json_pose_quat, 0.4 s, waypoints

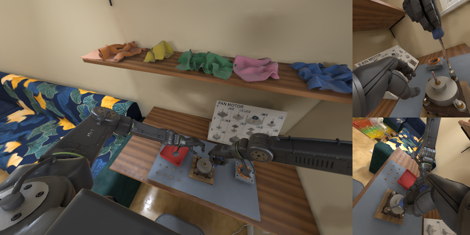R 403 -68 244, -3 -4 -100, 21 98 -5, 21, tips 12 21 104, 20 54 105, 5 56 105, -8 36 47, -18 35 43. L 479 14 151, -1 -52 -86, -53 73 -43, 26, tips 12 -20 104, 20 -59 106, 5 -58 105, -8 -34 55, -18 -33 50. Base. Camera 130 28 753, 66 23 -71, 33 -94 0
{"right": {"position": [0.403, -0.068, 0.244], "rotation": [0.011, -0.108, -0.994, 0.023], "gripper": 0.021, "thumb": [0.012, 0.021, 0.104], "index": [0.020, 0.054, 0.105], "middle": [0.005, 0.056, 0.105], "ring": [-0.008, 0.036, 0.047], "little": [-0.018, 0.035, 0.043]}, "left": {"position": [0.479, 0.014, 0.151], "rotation": [0.077, 0.267, -0.926, 0.256], "gripper": 0.026, "thumb": [0.012, -0.020, 0.104], "index": [0.020, -0.059, 0.106], "middle": [0.005, -0.058, 0.105], "ring": [-0.008, -0.034, 0.055], "little": [-0.018, -0.033, 0.050]}, "base": [0.000, 0.000, 0.000]}

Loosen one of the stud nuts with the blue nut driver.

{"right": {"position": [0.402, -0.069, 0.242], "rotation": [0.005, 0.302, -0.953, 0.022], "gripper": 0.007, "thumb": [0.013, 0.032, 0.102], "index": [0.019, 0.048, 0.103], "middle": [0.006, 0.052, 0.104], "ring": [-0.009, 0.035, 0.047]}, "left": {"position": [0.479, 0.013, 0.151], "index": [0.020, -0.059, 0.105], "middle": [0.005, -0.059, 0.105], "ring": [-0.008, -0.034, 0.056], "little": [-0.018, -0.033, 0.049]}}
